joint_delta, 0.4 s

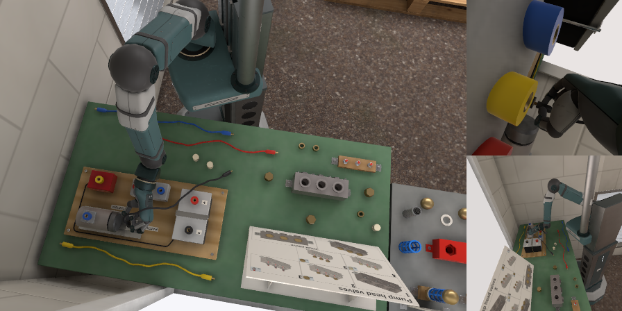R joints -57 50 121 -61 -72, 401 479 72, 85 27 -45, -29 96 3, 2, tips 17 34 106, 18 57 108, 6 45 62. Torso joints 700. Base. Camera 120 675 1174, -8 -28 -96, -97 26 1

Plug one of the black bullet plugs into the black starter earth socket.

R500504498501500498t503520488i505480485m500500501 B500500500
